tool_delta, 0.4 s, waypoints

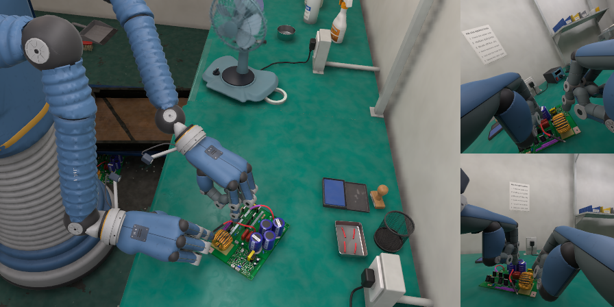R -18 917 540, 72 65 24, 65 -54 -53, 0, tips 37 70 129, 32 77 199, 11 70 120, -19 64 107. L 59 911 609, 32 90 -30, -76 43 48, 0, tips 37 -70 129, 32 -77 198, 11 -70 120, -19 -65 106. Camera 1007, 4 74 67, 100 -5 0

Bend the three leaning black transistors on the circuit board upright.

R500499507500500497500t501500500i501499500m500500500r500500500 L508494510503499503500t500500500i500500500m500500500r500500500
